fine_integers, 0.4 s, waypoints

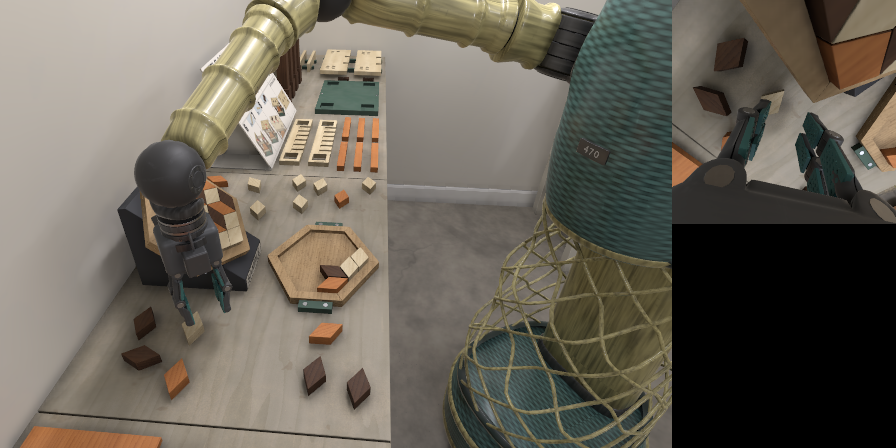R 888 -77 68, -1 0 -100, -100 -9 1, 45. Base. Camera 900 472 584, -33 -74 -58, -92 40 0
88816,-7744,6813,23190,-21119,-198,4515,0,0,0

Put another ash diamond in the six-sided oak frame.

91207,-8156,5917,23299,-21154,-52,4515,10,0,4
